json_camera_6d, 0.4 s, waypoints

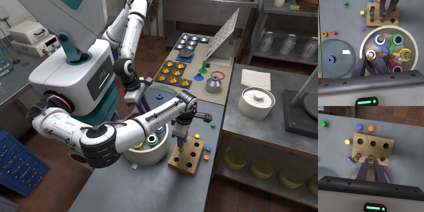R 99 160 784, 4 68 73, -40 68 -61, 21. L -52 37 829, 30 69 66, -23 72 -65, 32. Base. Camera 1654, -4 -68 -73
{"right": {"position": [0.099, 0.160, 0.784], "rotation": [0.914, 0.274, -0.299, -0.404, 0.683, -0.609], "gripper": 0.021}, "left": {"position": [-0.052, 0.037, 0.829], "rotation": [0.924, -0.043, -0.379, -0.233, 0.722, -0.651], "gripper": 0.032}, "base": [0.000, 0.000, 0.000]}

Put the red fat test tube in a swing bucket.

{"right": {"position": [0.098, 0.153, 0.777], "rotation": [0.914, 0.274, -0.299, -0.404, 0.683, -0.609], "gripper": 0.016}, "left": {"position": [-0.052, 0.033, 0.823], "rotation": [0.924, -0.045, -0.380, -0.234, 0.719, -0.654], "gripper": 0.032}, "base": [0.000, 0.000, 0.000]}
